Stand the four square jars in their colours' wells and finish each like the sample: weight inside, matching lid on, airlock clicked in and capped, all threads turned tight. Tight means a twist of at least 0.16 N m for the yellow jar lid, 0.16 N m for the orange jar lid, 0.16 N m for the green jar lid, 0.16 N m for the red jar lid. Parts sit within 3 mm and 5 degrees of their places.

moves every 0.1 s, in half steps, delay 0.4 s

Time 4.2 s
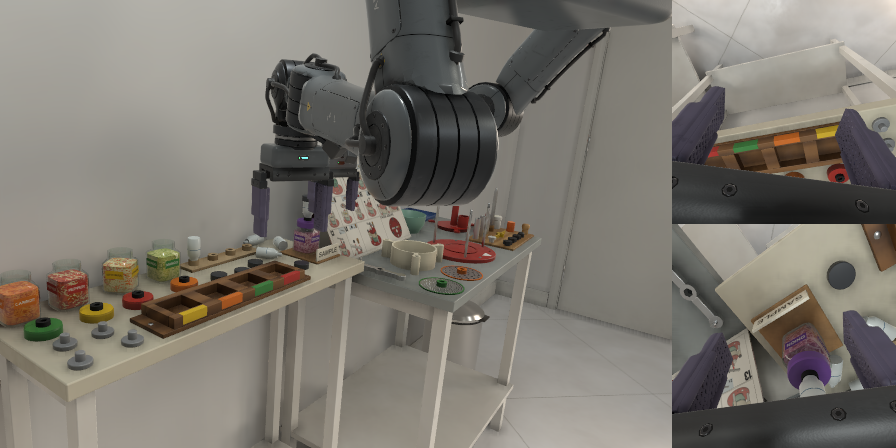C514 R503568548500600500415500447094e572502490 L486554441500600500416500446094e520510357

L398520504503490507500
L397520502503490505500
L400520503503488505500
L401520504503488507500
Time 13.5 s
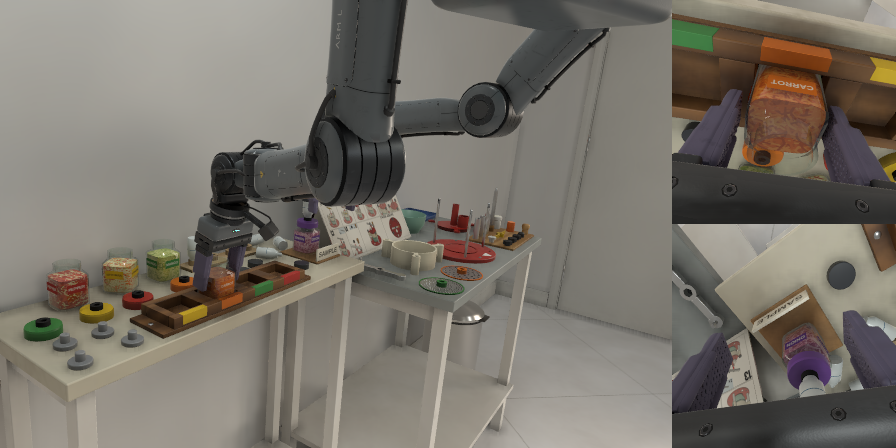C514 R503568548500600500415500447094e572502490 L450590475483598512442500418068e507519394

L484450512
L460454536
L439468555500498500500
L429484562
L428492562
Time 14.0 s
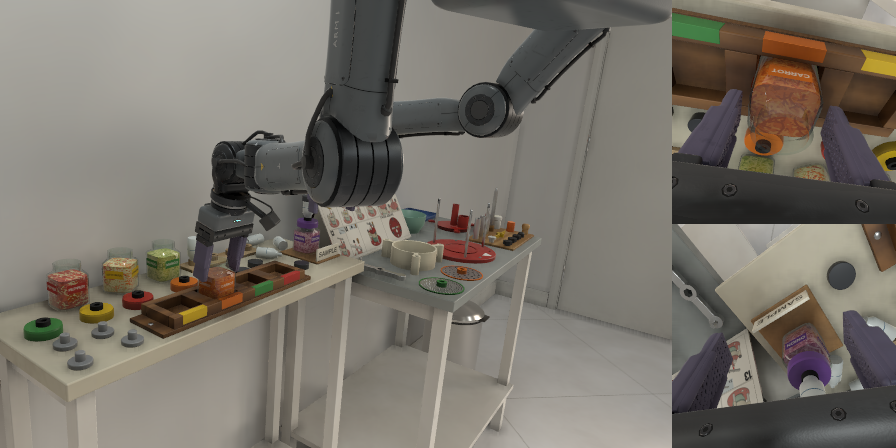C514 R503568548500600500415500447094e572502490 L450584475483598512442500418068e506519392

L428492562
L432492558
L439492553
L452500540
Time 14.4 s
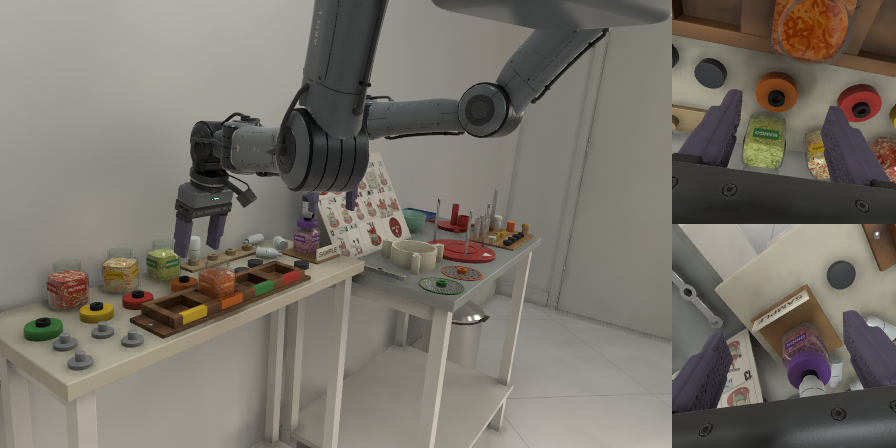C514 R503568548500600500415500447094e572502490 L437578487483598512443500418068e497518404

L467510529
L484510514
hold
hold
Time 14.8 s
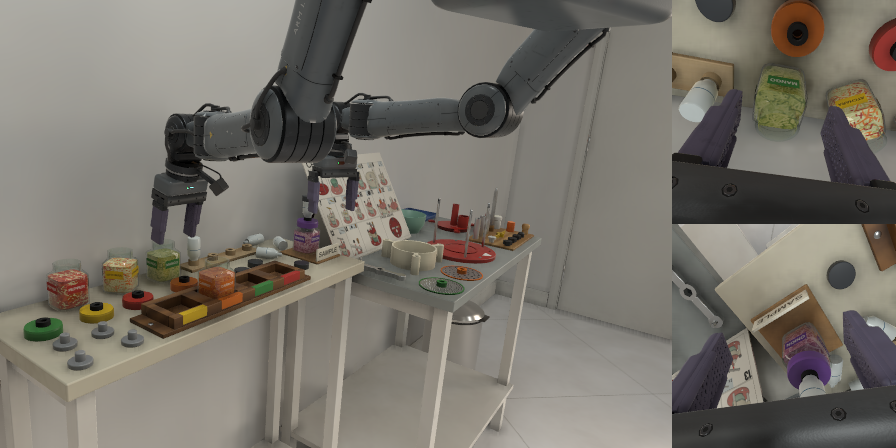C514 R502568548500600500415500447094e572502490 L422577500483598512443500418068e487512421

hold
hold
L493520503
L489542505
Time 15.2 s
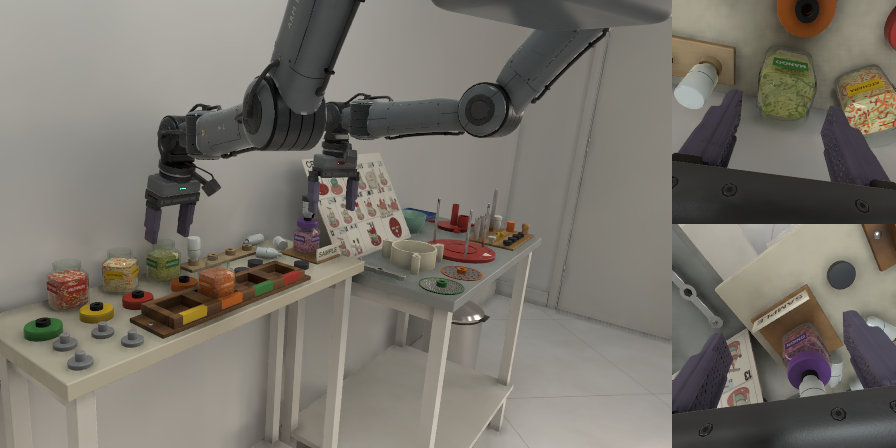C514 R503568548500600500415500447094e572502490 L419578502483598512443500418068e483508426

L489550505
L492546506
L494538505
L495528504
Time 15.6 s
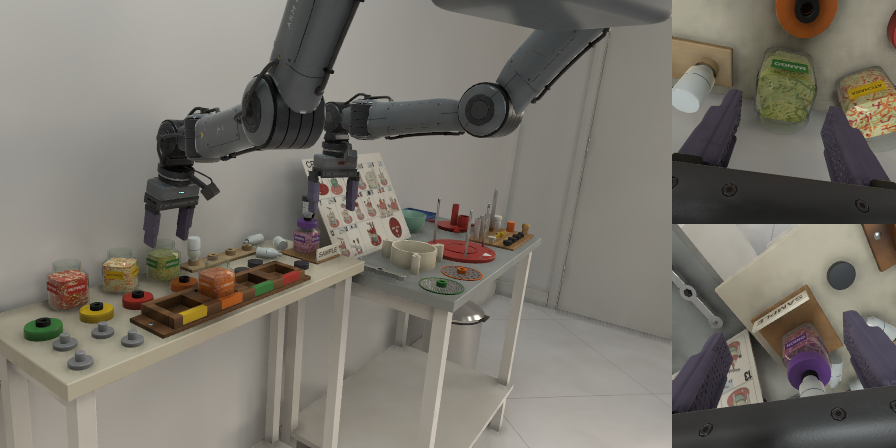C514 R503568548500600500415500447094e572502490 L418582503483598512443500418068e483508427

L498516501
hold
hold
hold
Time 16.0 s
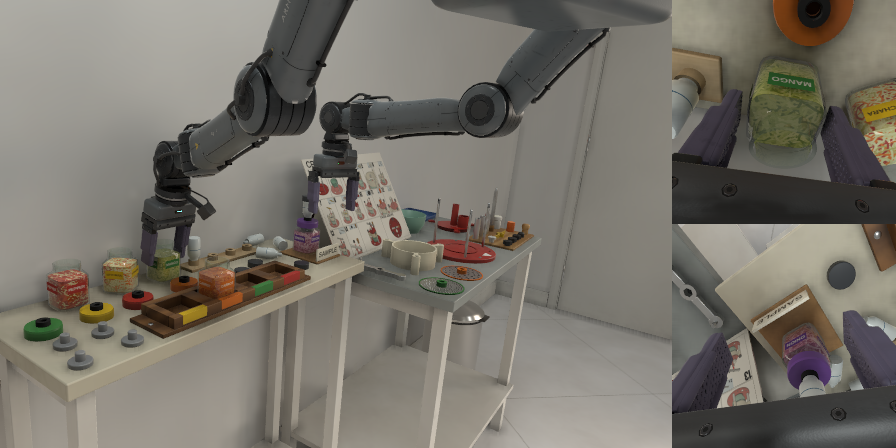C514 R503568548500600500415500447094e572502490 L416591504483598512443500418068e479504432

L498500501500500500460
L500500500500500500460
L500498500500500500460
L500500500500500500460
L500502500500500500490
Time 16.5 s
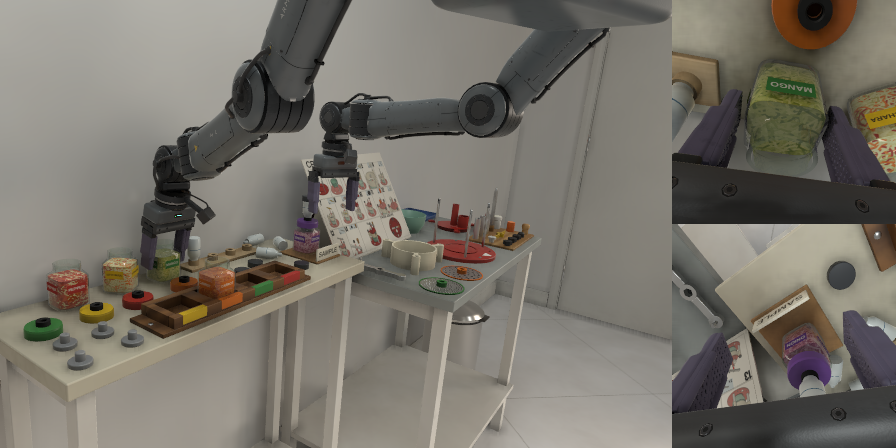C514 R503568548500600500415500447094e572502490 L416592504483598512443500418068e478503433

L500502500500500500490
L500500500500500500490
L500492500
L500480500
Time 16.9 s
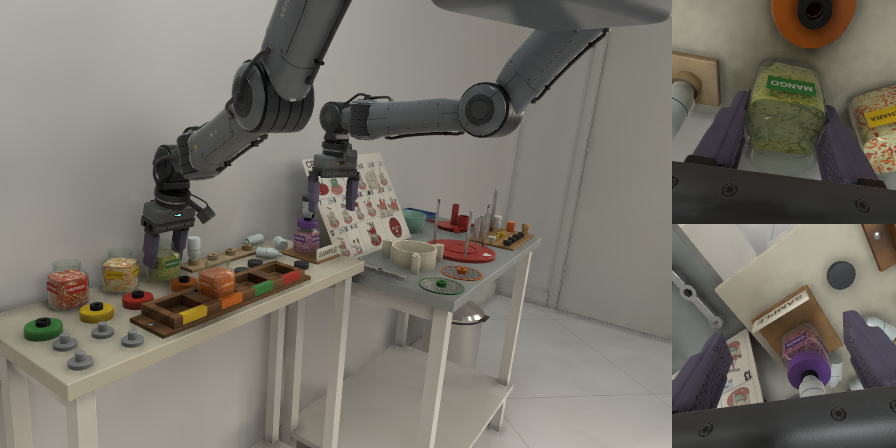C514 R503568548500600500415500447094e572502490 L416592504483598512443500418056e478503433

L509456500
L522434496
L546432490
L568444484
L586460480
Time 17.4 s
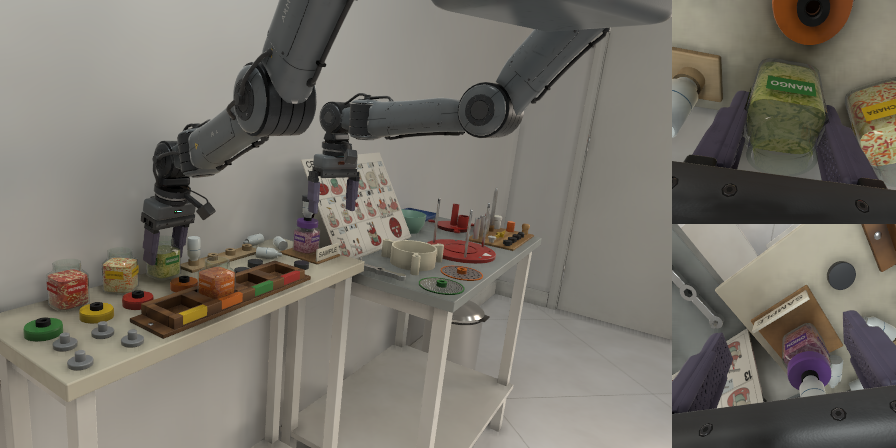C514 R503568548500600500415500447094e572502490 L416589504483598512443500418056e479504432

L591472477
L591478477
L592482479
L594494478
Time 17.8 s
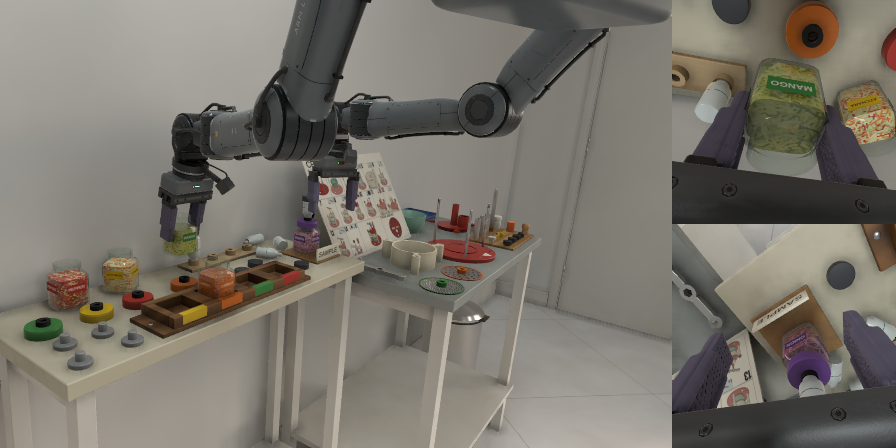C514 R503568548500600500415500447094e571502490 L428575501483598512443500418056e487511422

L589512478
L569534483
L546552490
L522552496
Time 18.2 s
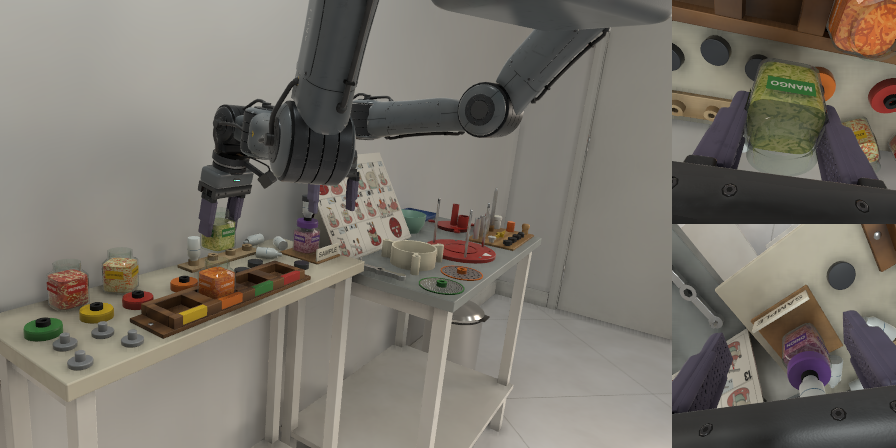C514 R503568548500600500415500447094e572502490 L449571496483598512443500418056e494516410

L507540497
L502520499500502500500
hold
hold
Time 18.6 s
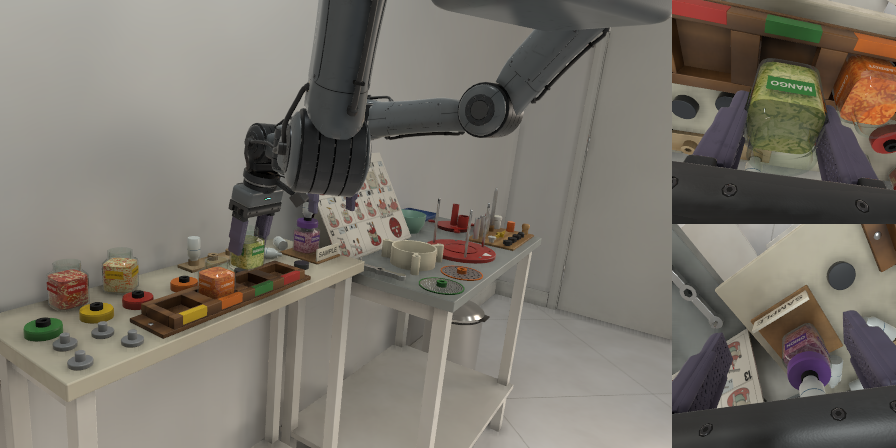C514 R503568548500600500415500447094e572502490 L462580493483598512443500418056e498518403

hold
hold
L498500501
L498502501
L499506503
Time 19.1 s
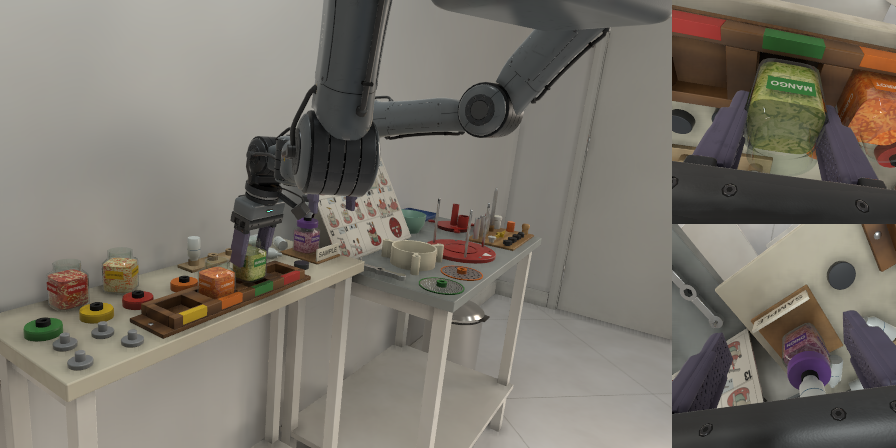C514 R503568548500600500415500447094e572502490 L463584492483598512442500418056e501518403

L501508502
L500508500
L500510500
L500510500
L500508500
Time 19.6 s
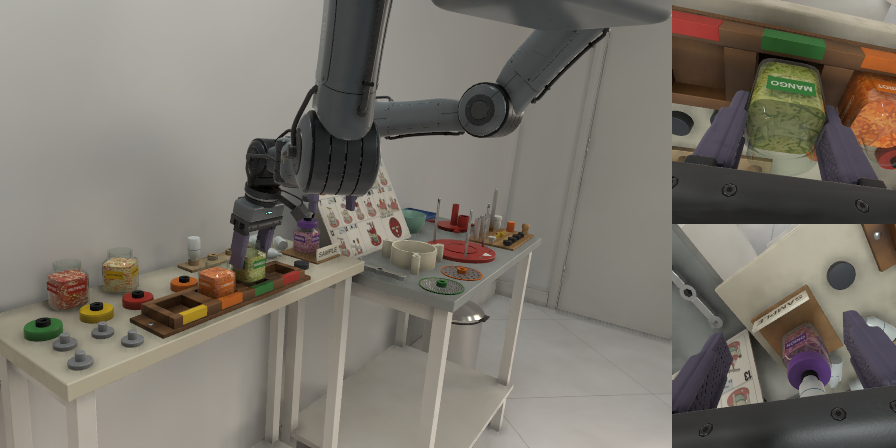C514 R503568548500600500415500447094e572502490 L462585493483598512443500418056e501518404

L498508501
L498510501
L500510500
L500508500
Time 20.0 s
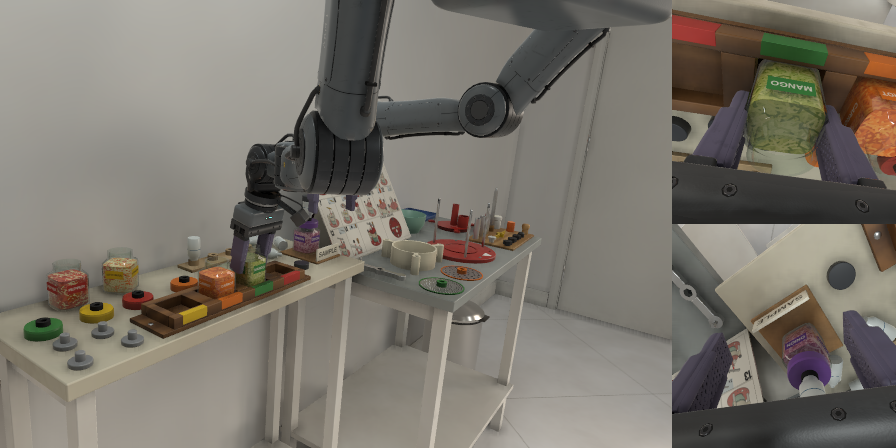C514 R503568548500600500415500447094e572502490 L463588493483598512442500418056e502518404

L500504500
hold
hold
L500498500
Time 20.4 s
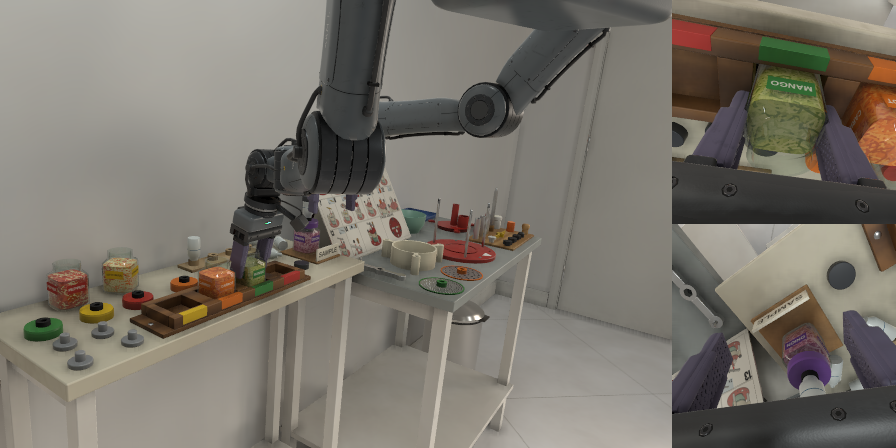C514 R503568548500600500415500447094e572502490 L462590493483598512443500418056e503518405

hold
hold
hold
L498500501500500500512
hold
L500500500
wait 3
L500498500
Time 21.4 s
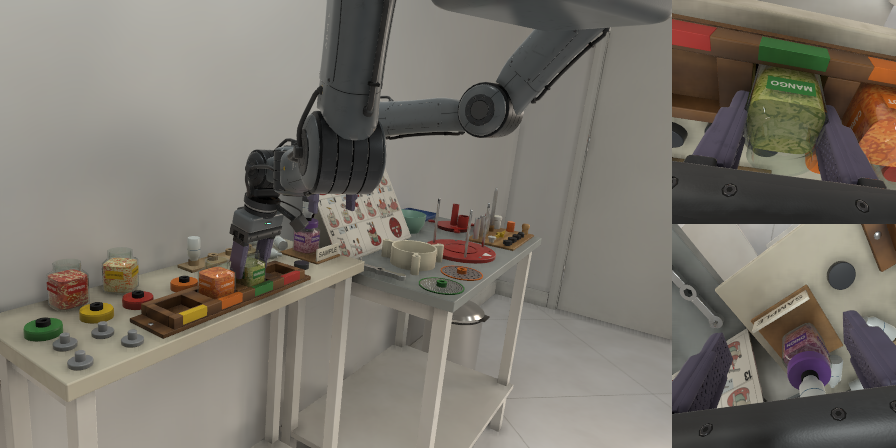C514 R503568548500600500415500447094e572502490 L462590493483598512442500418056e503518405

L504478498
L508454494500498500500
L503428488500490500500
L495410485499482498500
L468414484499478498500
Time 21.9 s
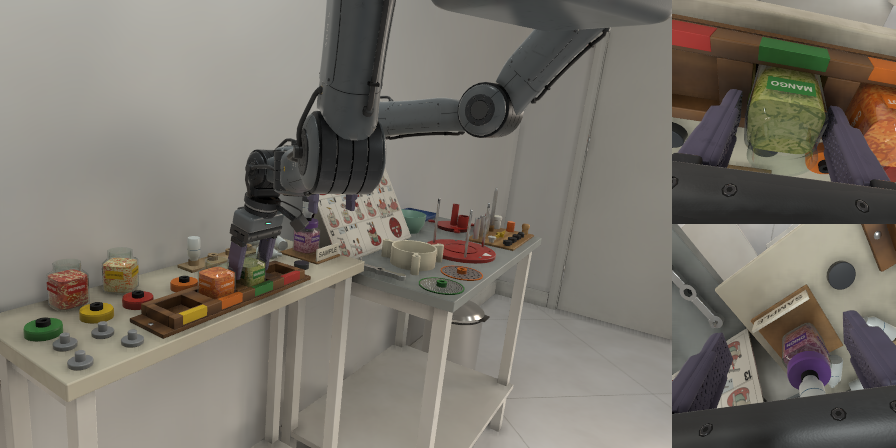C514 R503568548500600500415500447094e572502490 L462590493483598512442500418068e503518405

L436432486499474498500
L410462487499474498500
L398492490498474501500
L396514491498474501500
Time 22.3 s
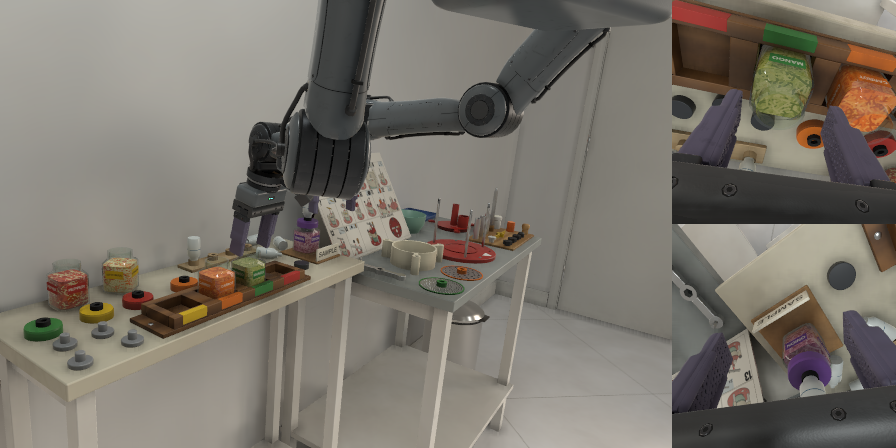C514 R503568548500600500415500447094e572502490 L463575490483598511448500414068e497518400

L395524492500474500500
L395528494500476500500
L395528494501476502500
L400526494501476502500
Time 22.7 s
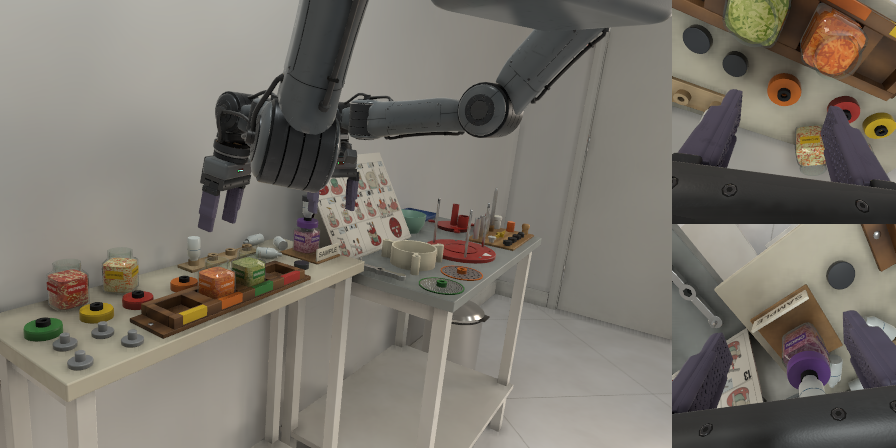C514 R502568548500600500415500447094e572502490 L445566487481598507466500406068e489516403

L407526495499478503500
L428526496499484503500
L451524499501490502500
L477516498
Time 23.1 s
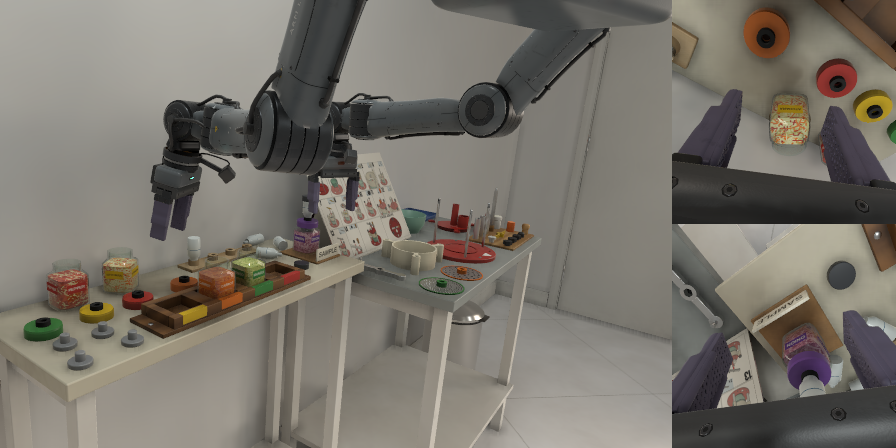C514 R503568548500600500415500447094e572502490 L422572486481598503485500401068e485513414

L493506499501498502500
hold
hold
hold
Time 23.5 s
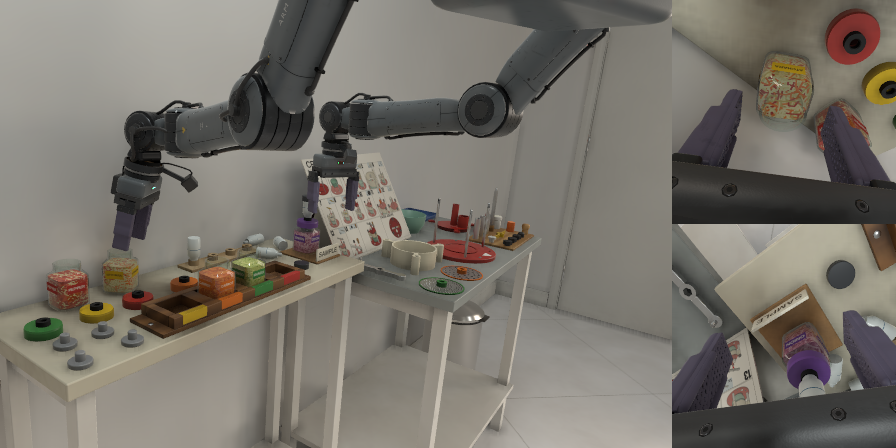C514 R502568548500600500415500447094e572502490 L405578485480598500498500400068e479508424

L494520501
L489542501
L489548501
L489546501
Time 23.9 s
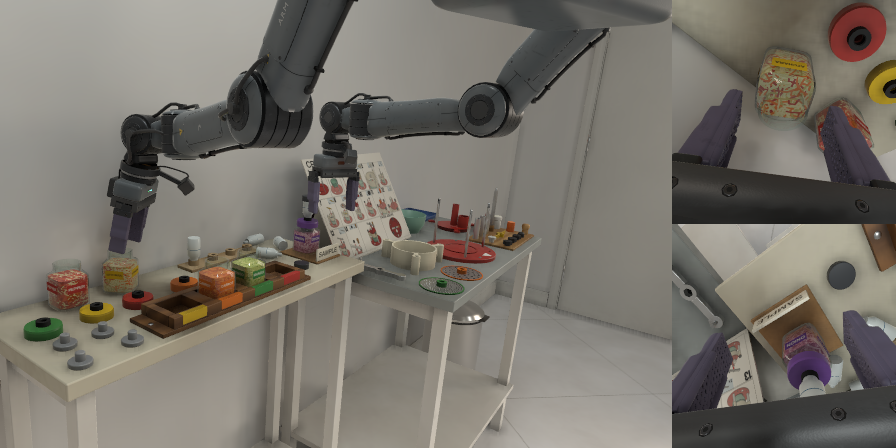C514 R503568548500600500415500447094e572502490 L405578485479598500499500400068e478508424

L491538500
L493528499
L497516499
hold
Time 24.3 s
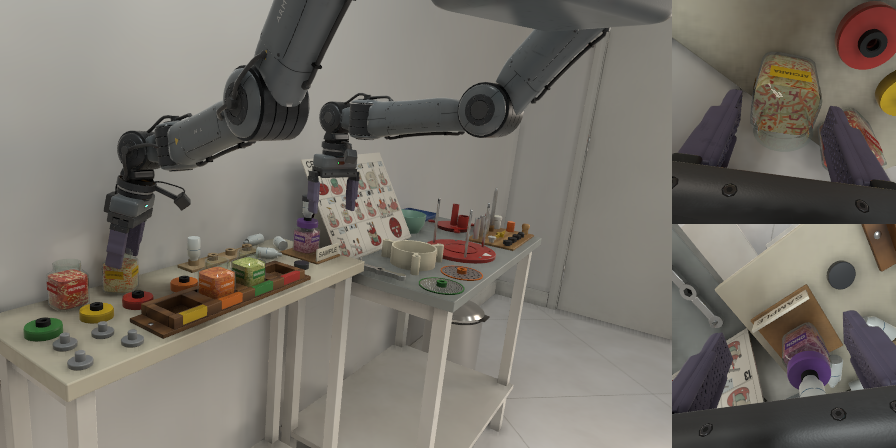C514 R503568548500600500415500447094e572502490 L403587485480598500499500400068e477506427

hold
L501500502500500500460
L500500500500500500460
L500500500500500500460
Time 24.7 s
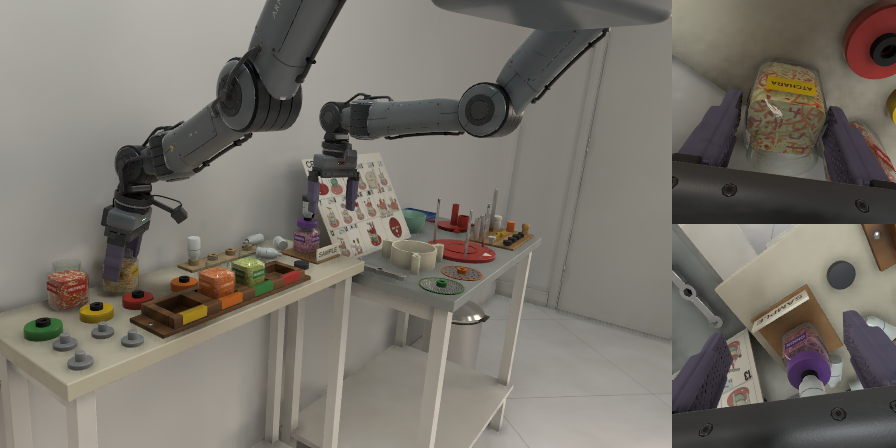C514 R502568548500600500415500447094e572502490 L401592485479598500499500400068e474503430

L500500500
hold
L500500500500500500460
L500500500500500500490
L500492500500500500490
L502480499500502500490
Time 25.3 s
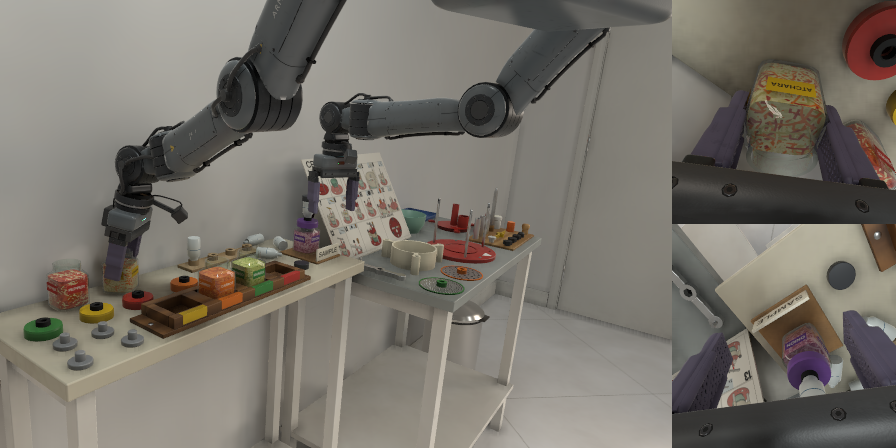C514 R503568548500600500415500447094e572502490 L401592485479598500499500400056e474503430

L509460491500510500500
L526448479500520500500
L549460464500528500500
L566480452499532498500
L571494445499532498500
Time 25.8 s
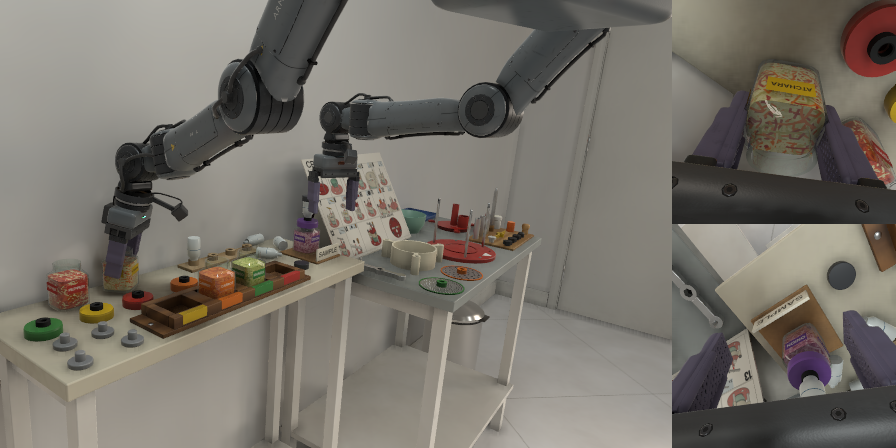C514 R503568548500600500415500447094e572502490 L402590485480598500498500400056e475504429

L573500444500532500500
L573502444500532500500
L572502446500532500500
L563500451500530500500
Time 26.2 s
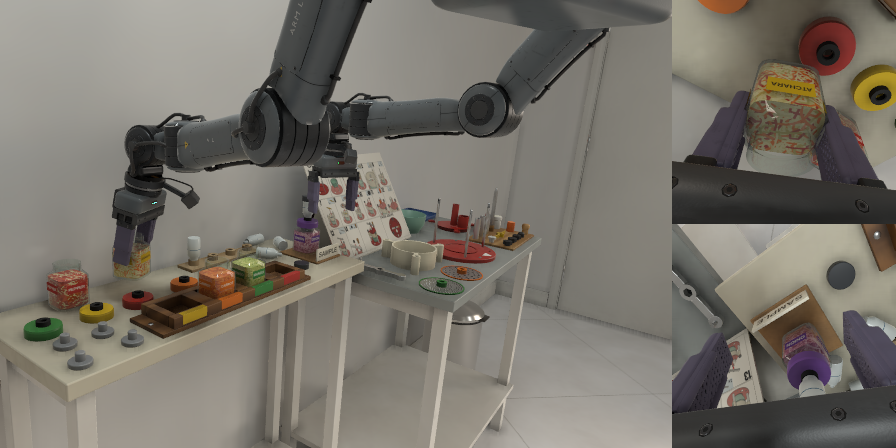C514 R503568548500600500415500447094e571502490 L412582477480598504479500402056e486514414

L555502457500524500500
L538506469500516500500
L525512482500510500500
L512508492
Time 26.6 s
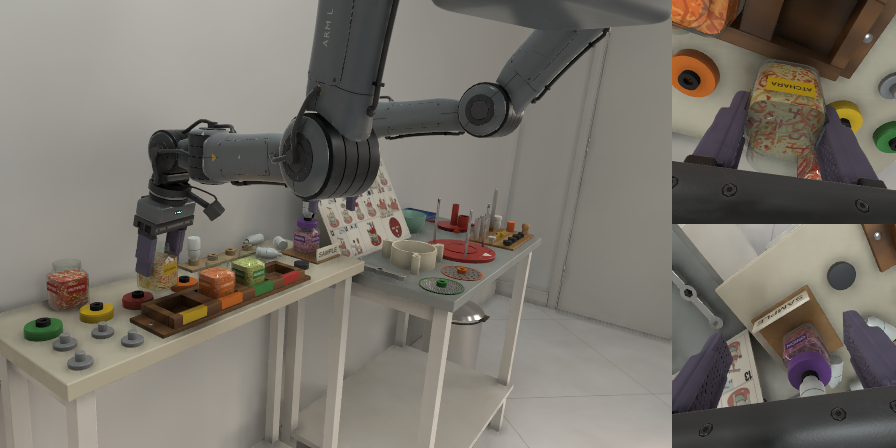C514 R503568548500600500415500447094e572502490 L428582465482598509455500411056e501519397

hold
hold
hold
hold
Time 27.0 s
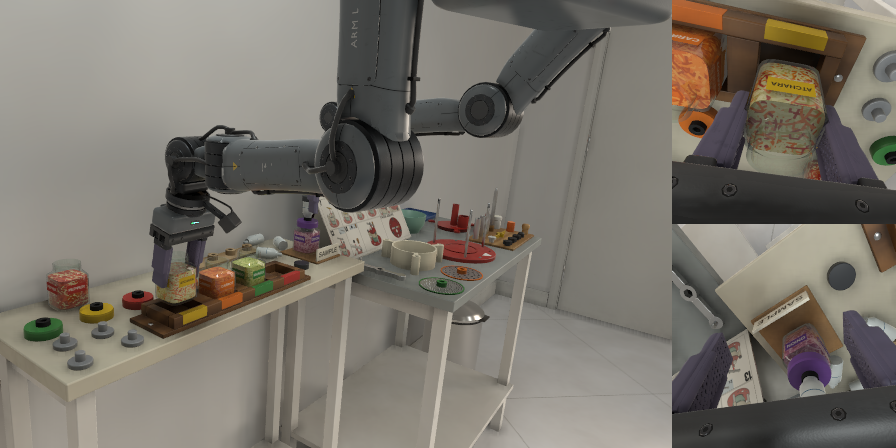C514 R503568548500600500415500447094e571502490 L437584458483598512443500418056e511519390

hold
L502502499
L502506499
L503508501
L501508502
L500508500
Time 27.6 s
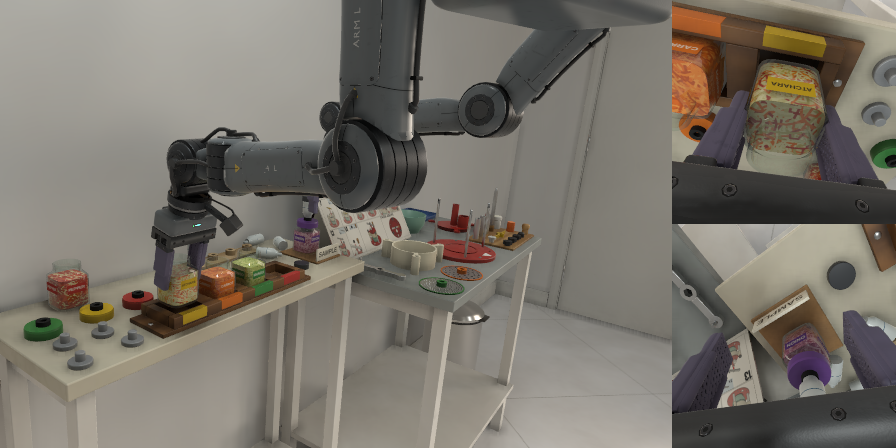C514 R503568548500600500415500447094e572502490 L438584457483598512443500418056e511519389

L500510500
L500510500
L500510500
L500510500
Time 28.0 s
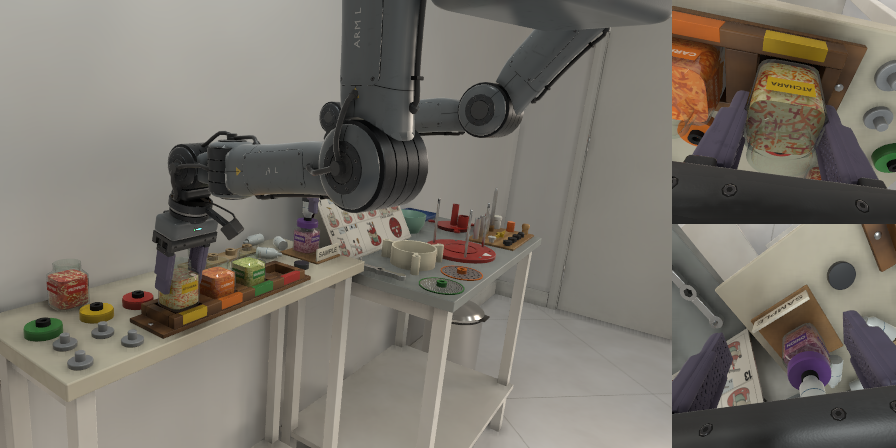C514 R503568548500600500415500447094e572502490 L438586457483598512443500418056e512519389

L500508500
L499508498
L499506498
L500502500
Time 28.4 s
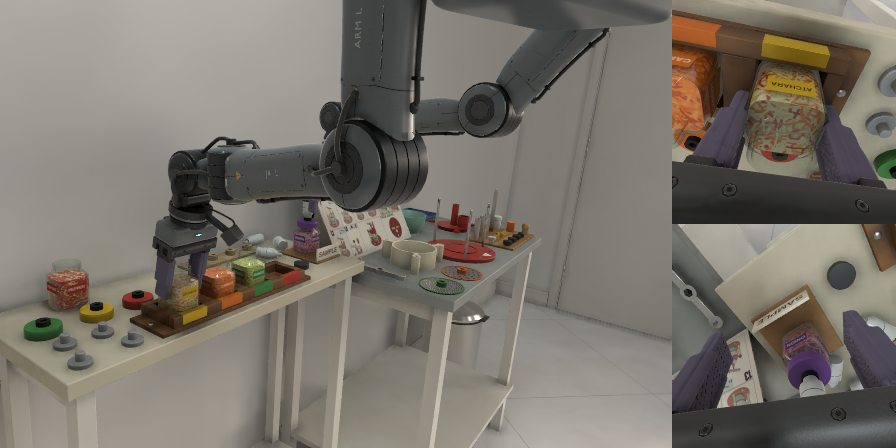C514 R503568548500600500415500447094e572502490 L438588457483598512443500418056e512519390

hold
hold
L500498500
hold
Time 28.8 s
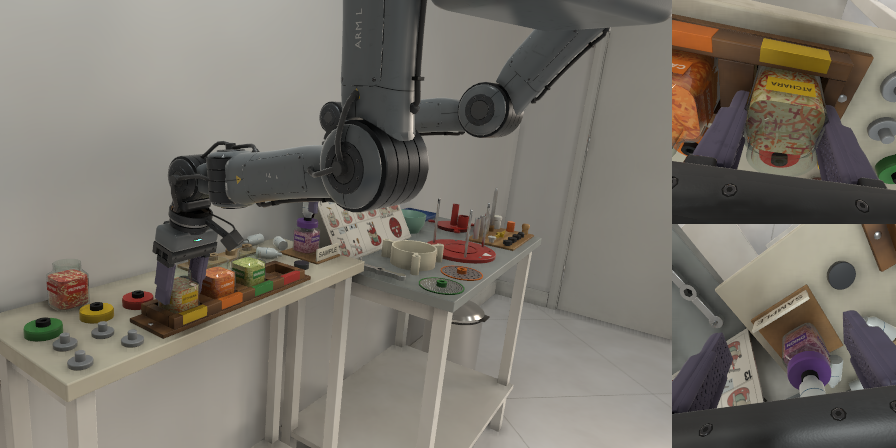C514 R503568548500600500415500447094e572502490 L438590457483598512443500418056e512519391

hold
hold
L500500500500500500512
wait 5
L500498500
L504478498
L506454495
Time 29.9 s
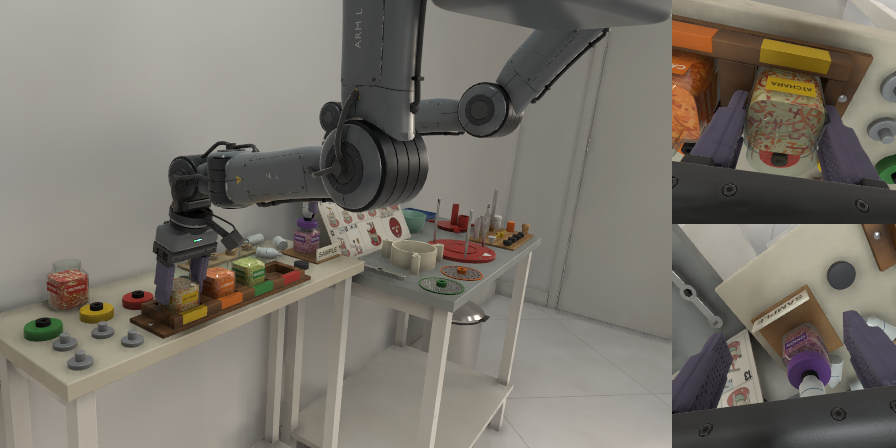C514 R503568548500600500415500447094e572502490 L438590457483598512443500418058e512519390

L503432492
L494416492
L467418496
L440434499
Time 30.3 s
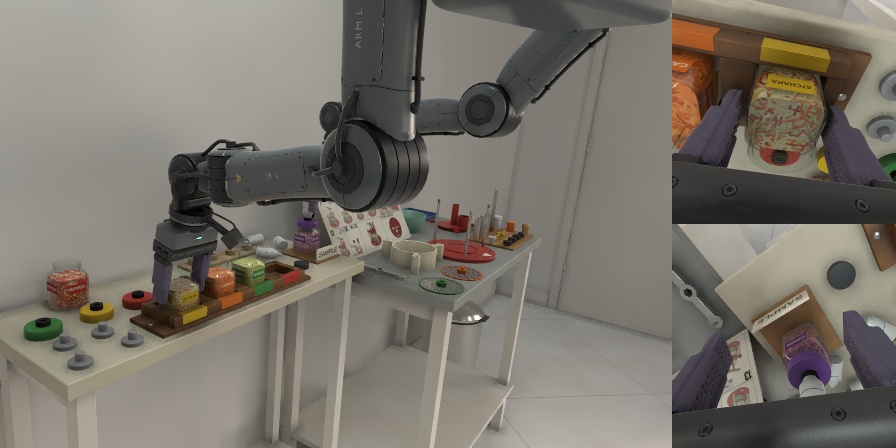C514 R503568548500600500415500447094e572502490 L438588457483598512443500418068e512519390

L417456508
L408478510
L402492513
L401502511
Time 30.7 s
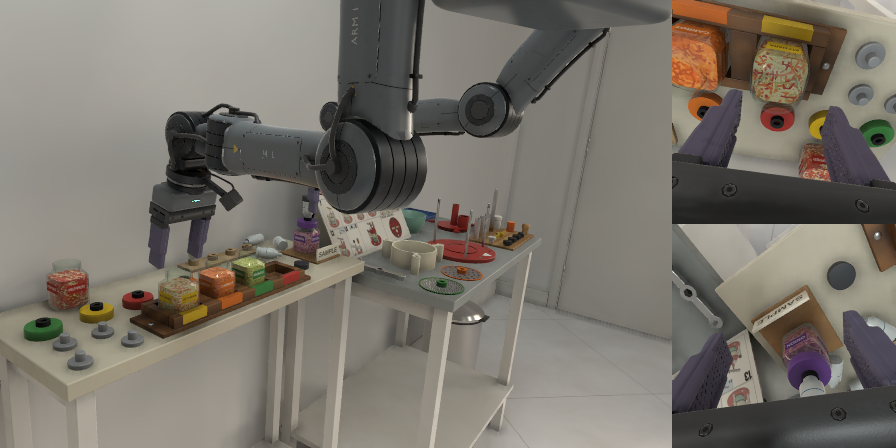C514 R503568548500600500415500447094e572502490 L436572455483598512443500418068e510519386

L402508513
L406514511
L417528512
L434544511
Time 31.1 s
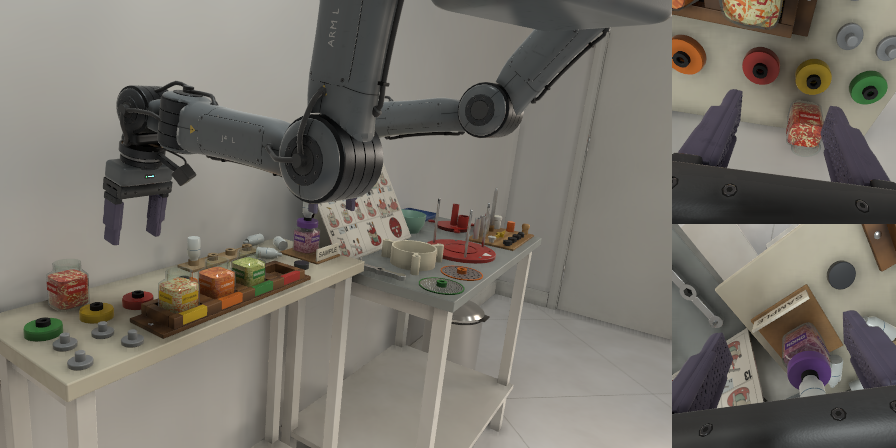C514 R503568548500600500415500447094e572502490 L416565457484598512443500418068e498518398

L459550511
L479544507
L495528503
L500510500501500502500
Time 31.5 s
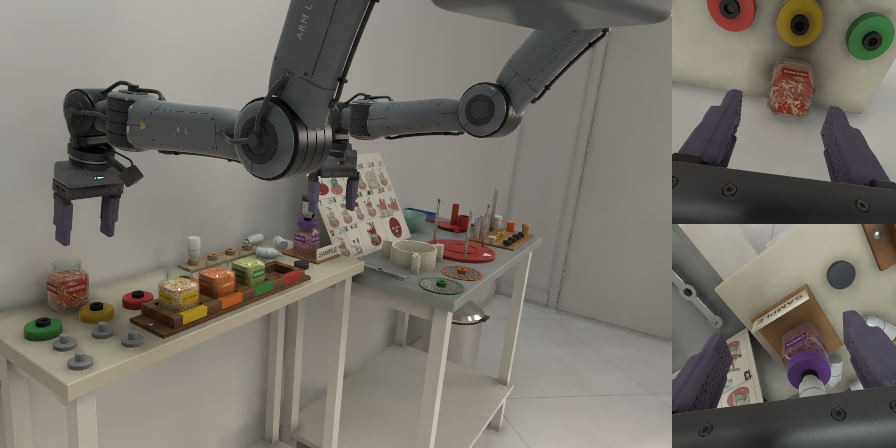C514 R502568548500600500415500447094e572502490 L396569460484598512443501418068e483514409

hold
hold
L500500500
hold
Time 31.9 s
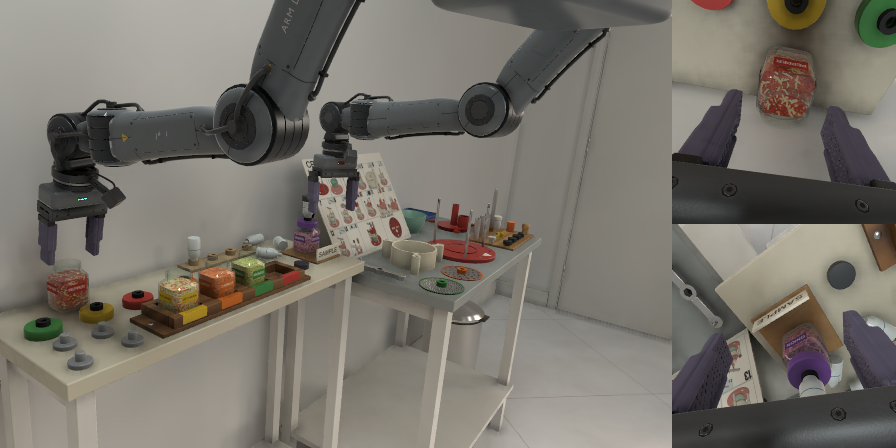C514 R503568548500600500415500447094e572502490 L390578462484598512443500418068e478511413

L500502500
L496520502
L491538504
L489546505
L490548507
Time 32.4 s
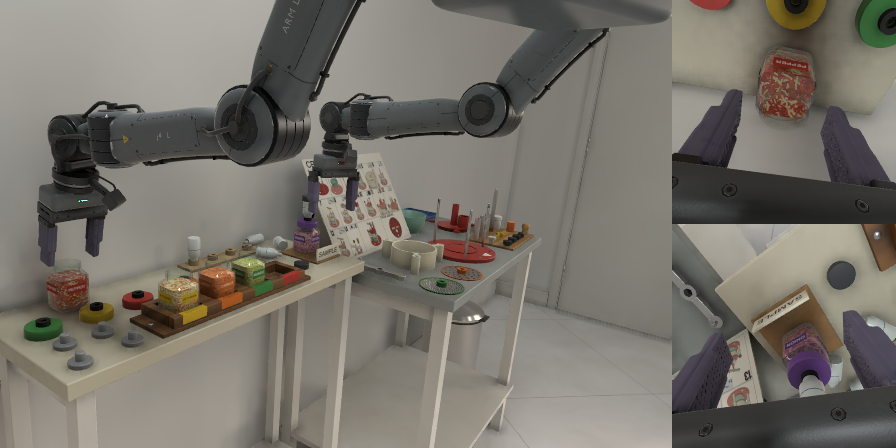C514 R503568548500600500415500447094e572502490 L390578462483598512443500418068e478511413

L494542505
L495530504
L496516502
hold
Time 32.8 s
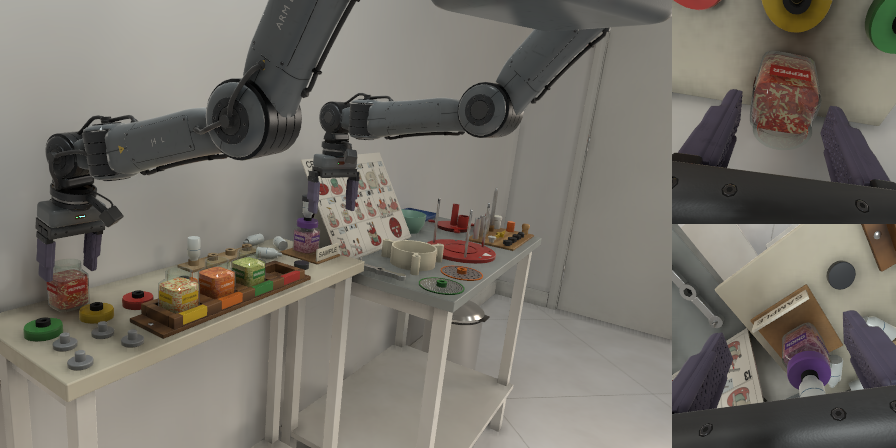C514 R503568548500600500415500447094e572502490 L388585463483598512443500418068e475510415

hold
hold
L500500500500500500460
L500500500500500500460
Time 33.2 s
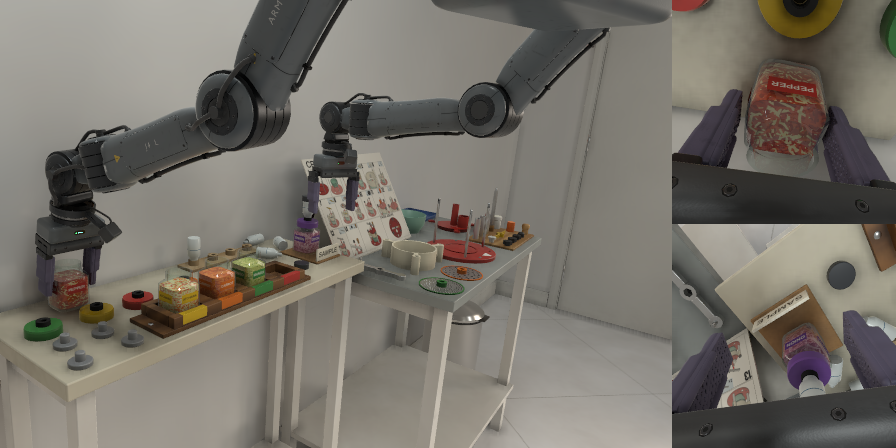C514 R503568548500600500415500447094e572502490 L387592464483598512443500418068e471508417

L500500500500500500460
hold
L500502500500500500490
L500502500500500500490
L500500500500500500490
L500494500500500500490
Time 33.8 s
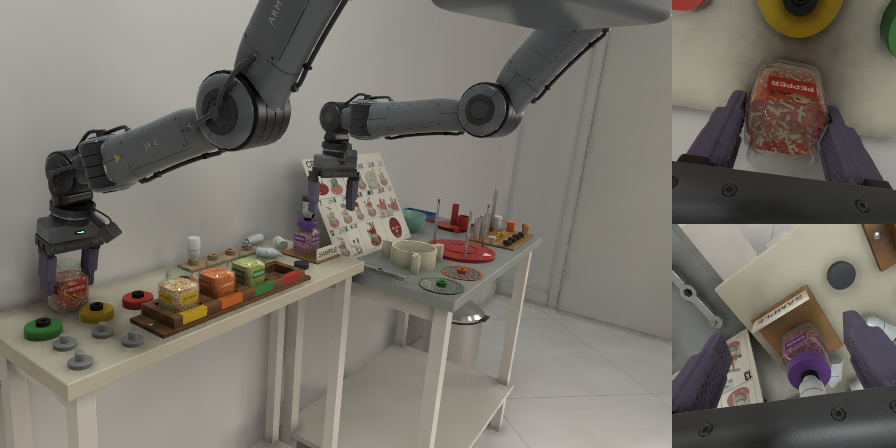C514 R503568548500600500415500447094e572502490 L387592463483598512443500418057e471508417

L505484502
L527474516
L555468532
L577466541
L585466544
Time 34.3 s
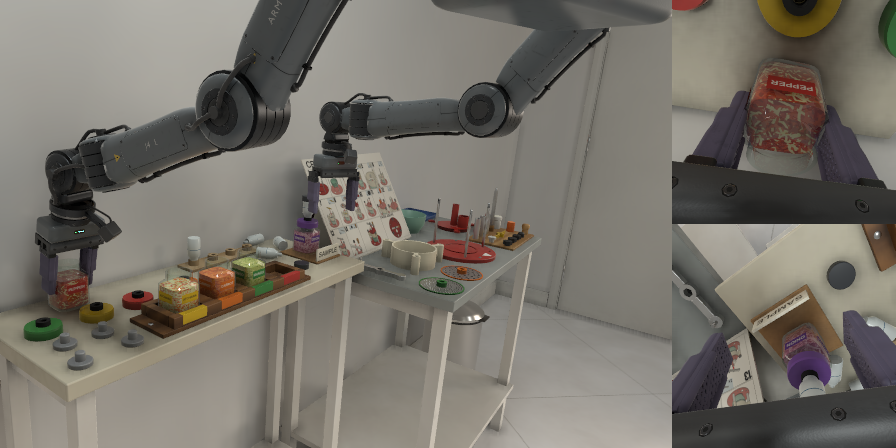C514 R503568548500600500415500447094e572502490 L387592463483598512443500418056e471508416

L586466546
L586466546
L586466548
L586468548
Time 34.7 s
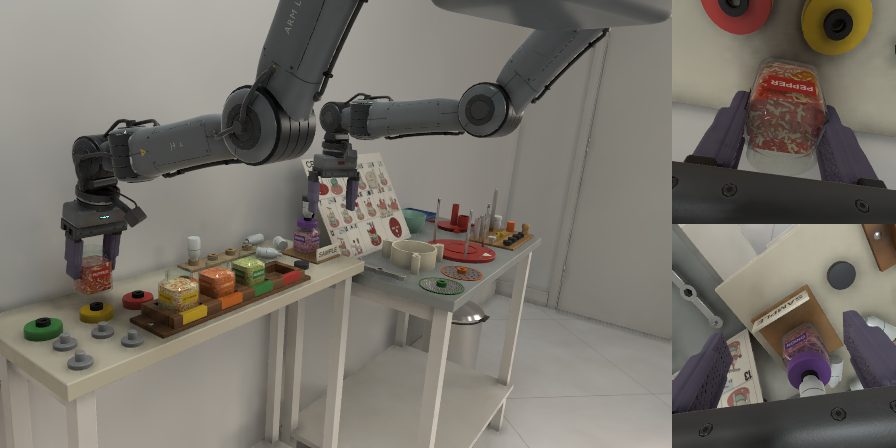C514 R503568548500600500415500447094e572502490 L398585469483598512443500418056e481512415

L586466546
L586466546
L584468547
L584466547
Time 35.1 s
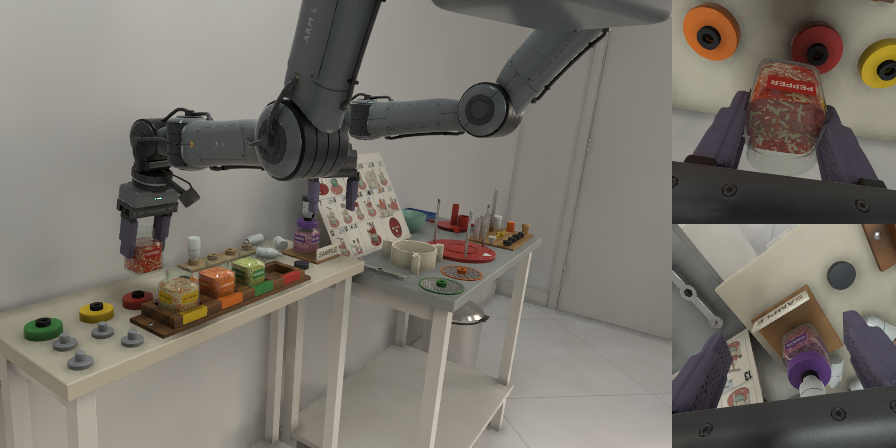C514 R503568548500600500415500447094e571502490 L418578480483598512443500418056e491515411

L586466548
L586468548
L586478548
L588490547
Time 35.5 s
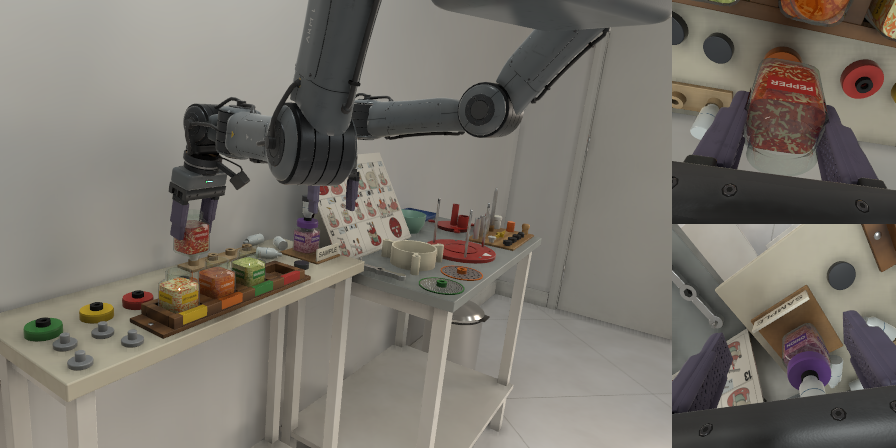C514 R503568548500600500415500447094e572502490 L437571490483598512443500418056e493516408

L583516545
L575542542
L556562529
L532572516
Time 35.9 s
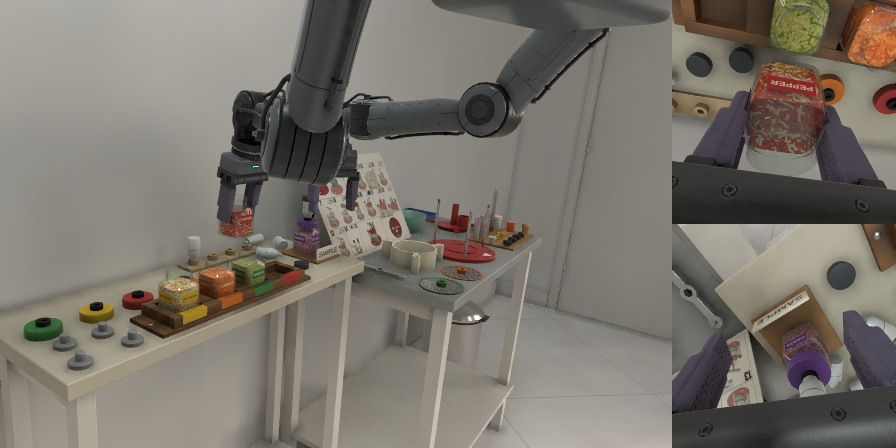C514 R503568548500600500415500447094e572502490 L457564501483598512443500418056e491516410

L514566507
L505550502
L500526500
L497508499
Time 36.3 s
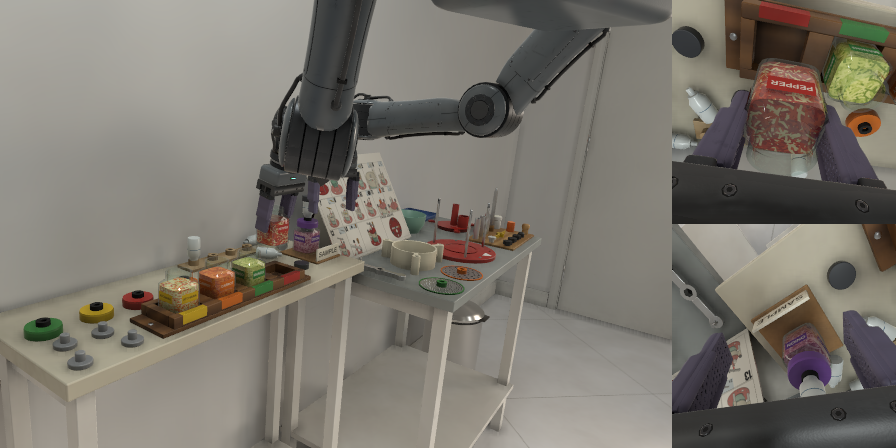C514 R503568548500600500415500447094e572502490 L472570509483598511443500418056e497515417

hold
hold
hold
L500500500
